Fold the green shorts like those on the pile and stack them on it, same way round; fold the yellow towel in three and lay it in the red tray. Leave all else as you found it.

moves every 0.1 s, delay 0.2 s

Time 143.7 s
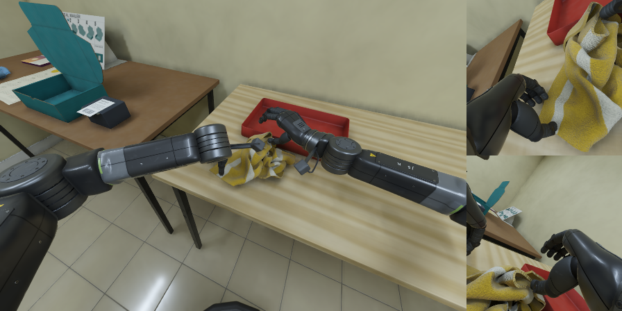C545 R529589366453566559459425552053t515513625i521581625m504581625r487581622l472584609e623569277 L492611347499600504510504401044t515483624i521424625m504423625r488423622l472421609e420568294 E494536

R496499504 L499502499
R497499503 L499502499t499500500
R497500501
L499502499
hold
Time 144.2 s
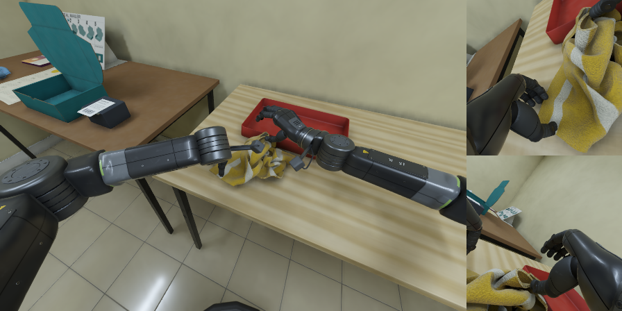C545 R527589369453566559459425552053t515513625i521581625m504581625r487581622l472584609e621570279 L492612347499600504510504401044t515483624i521424625m504423625r488423622l472421609e420569294 E494536

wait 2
R500498499 Lt500498500i500502500m500502500r500502500l500502500
R500498498 Lt501486498i500507499m500503499r500506500l500506500
R501498497 L499502499501500500500t502470492i499515497m500508498
R502497495 Lt504456483i499522494m500512497r500505500
R503497494 Lt504464484i499520494m500512497r500505500l500504500
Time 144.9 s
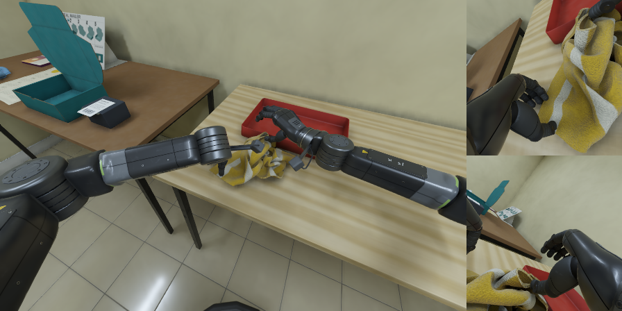C545 R527589369453566559459425552053t515513625i521581625m504581625r487581622l472584609e621570280 L492612347499600504510504401036t515477624i521428625m504426625r488427622l472425609e420569294 E494536

R504496493 L499499498501500500500t503479490i500515495m500511497r500507500l500507500
R504497493 Lt501493498i500511497m500507499r500507500l500508500
R504497493 L499499499501500500500t498525511i501493504m500495504r500502500l500502500
R503498493 L499499499501500500500t498525510i500494503m500494504
R503498494 L499499499501500500500t498521508m500496503r500501500l500501500
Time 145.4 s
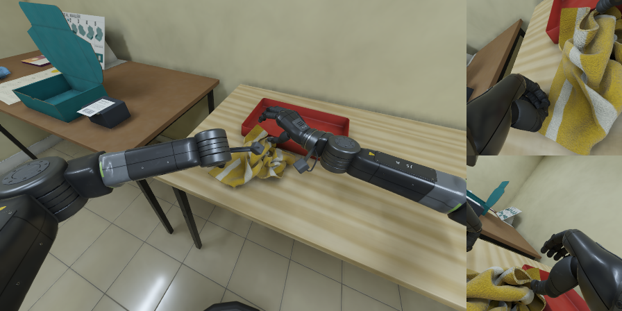C545 R529588366453566559459425552053t515513625i521581625m504581625r487581622l472584609e623569277 L492613347499600505510505401000t517447615i521441623m504441621r488436622l472434609e419570293 E494536

R503498494 L499500499501500500500i500498501r500501500
R504497494 L499501499501500500500t499503502i500501501r500503500
R504497493 L499501498501500500500t500497500i500502500r500504500l500504500
R503497494 L499501498501500500500t502481493i500510496m500505498r500505500l500504500
R501498496 Lt504467483i499518492m500510496r500504500l500505500
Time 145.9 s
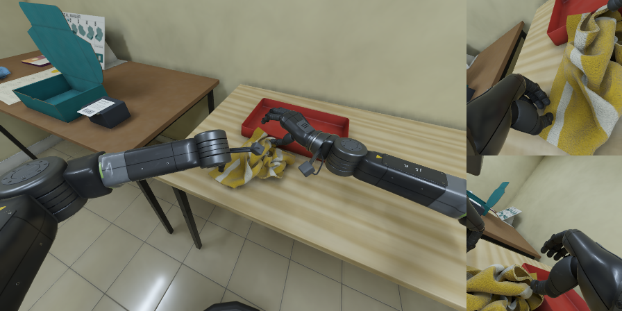C545 R531587363454566559459425552053t515513625i521581625m504581625r487581622l472584609e625569274 L492612347499600507510507401014t515466624i521437626m504436625r488437622l472435609e419570293 E494536

R500498498 Lt505464479i499520491m501512495
Lt504475485m501508497
Lt504482490i500515494m500504499r500501500
Lt500516507i502496502m499496503r500501500l501501500
Li502499502m500499503r500501500
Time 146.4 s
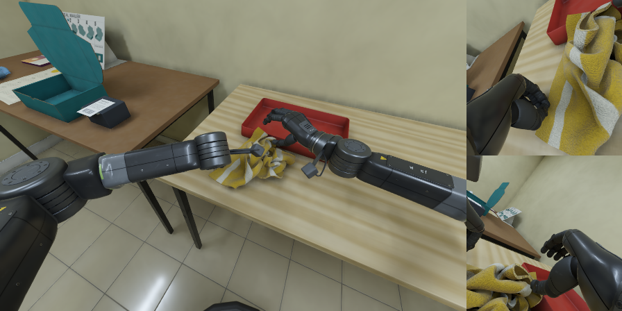C545 R532587362453566559459425552053t515513625i521581625m504581625r487581622l472584609e626568273 L492613347499600508510508401000t515447617i519442623m505444622r488441622l472440609e419570293 E494536

Li501500501r500501500
Li500502501
Lt501494498i500502499m500502499r500503500l500503500
Lt502483494i500507497m500504498
Lt503479491i500509496m500505497
Lt502480491i499510496m500505498
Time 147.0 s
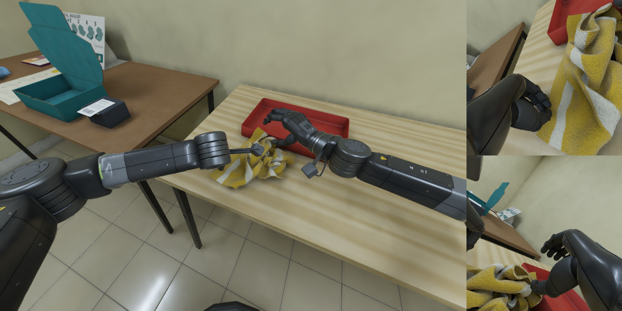C545 R532587362453566559459425552053t515513625i521581625m504581625r487581622l472584609e626568273 L492612347499600508510508401000t515459623i521443625m504443625r488443622l473442609e419570293 E494536

Lt505473483i498517492m500508496r500501500
Lt506472482i498519491
Lt506472482i500520491m501508496r500501500l500501500
L499500499t507473482r500501500
Lt501508505i503502501m500502502r500505500l500505500
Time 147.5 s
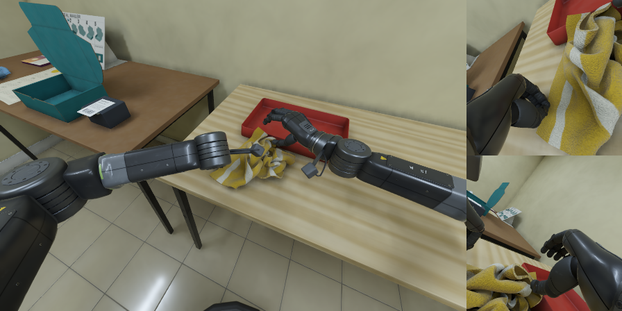C545 R532587362453566559459425552053t515513625i521581625m504581625r487581622l472584609e626568273 L492612347499600508510508401000t514448619i518442624m504446624r488446622l473444609e419570293 E494536

Lr500505500l500505500
Lt501507504i504504500m500503501r500505500l500505500
Lt500501502i501506500m500506500r500503500l500503500
Li500506499
Li500507499m500505499
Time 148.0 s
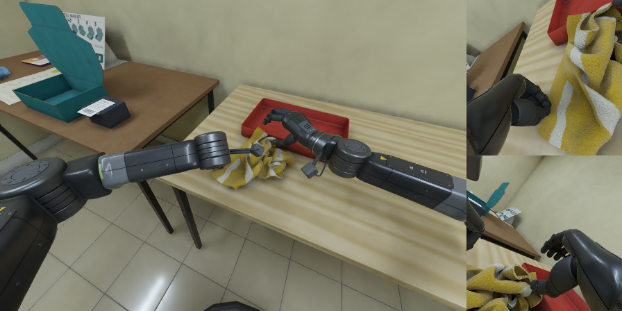C545 R532587362453566559459425552053t515513625i521581625m504581625r487581622l472584609e626568273 L492612347499600508510508401000t515452623i521443626m504448626r488451622l473450609e419570293 E494536

Li500509498
hold
Lt500497499i499508498m501504498
R500498498 L500501498t502479491i497514494m501508496
R501497497e501496499 L500500498500499500500t505464480i497522489m502513493
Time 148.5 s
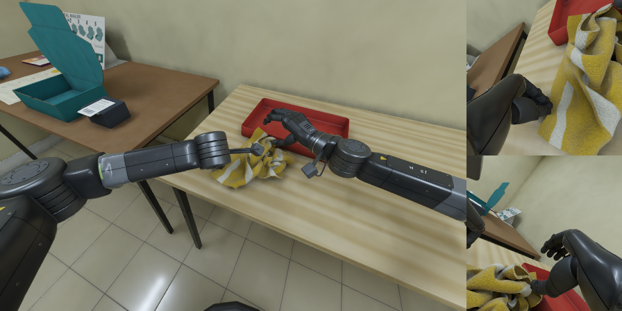C545 R532587362453566559459425552053t515513625i521581625m504581625r487581622l472584609e626568273 L492612347499600508510508401000t515453625i523446627m503450626r488453622l473451609e419570293 E494536

R503496495t500499500i500501500r500501500l500501500e504493496 L499498498500497500500t505469483i497520490m501510494
R504495492 L499495498499495500500t504487493i499511495m501502497r500496500l499496500
R506494488m500501500 L499492498499494500500t502505500i499504498m502497499r500495500l499495500
R508493486 L499490498499493500500t501521503i498494500m501490501r500492500l500491500
R510492486t500499500i500501500r500501500 L499491498499491500500t501516504i499498500m500493501l500495500
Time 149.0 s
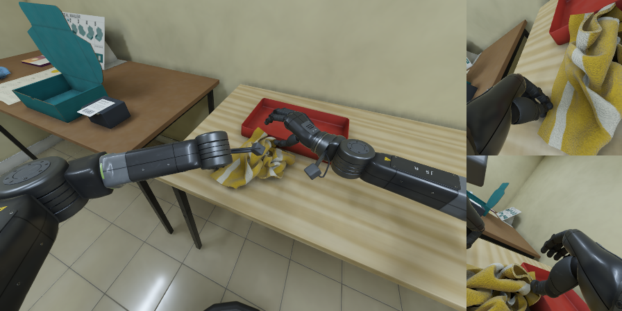C545 R533586360453566559459425552054t515512625i521581625m504581625r487582622l472584609e627566271 L492612347499600507513508401000t514444621i523448625m503454624r488452622l472450609e420570293 E494536

R510492486m500501500 L499494498499490499500t501521505i499494500m499487502r500491500l501493500
R511491486l500501500 L499496497499489499500t500518505i500497501m499490503r500496500l500496500
R511491485 L499498497499488500500t500523504i500492500m499489502r500492500l500493500
R512490485t500499500m500501500r500501500 L499498497499487500500t499508500i500497500m501496501r500498500l500497500e513497504
R512490485 L499498497499487500500t500509500i500493500m501492500r500493500l500493500
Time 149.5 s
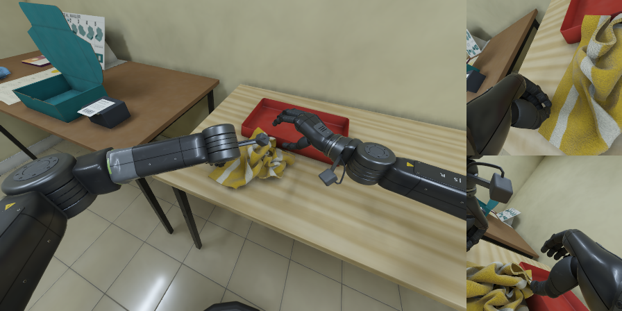C545 R539582353454566559459425552056t515511625i521582625m504582625r487583622l472585609e632562262 L492608346499600505531505405006t515463624i522441626m503442625r488441622l472440609e425569295 E494536

R513490485i500501500 L498497496500487500500t500503500i499498500m501495500r500498500l500497500
R513490485 L499498496500487500500t500507501i499493500m500492500r500492500l500492500e511492503
R514489485 L499498496499487499500t500503500i499497499m500496500r500496500l500496500e510485504
R514488485 L499498496499488499500t500507500i500493499m500493500r500493500l500493500e510482504
R514489485t500499500m500501500r500501500l501501500 L499499496499488500500t501503500i500497500m500497500r500497500l500497500e510485504
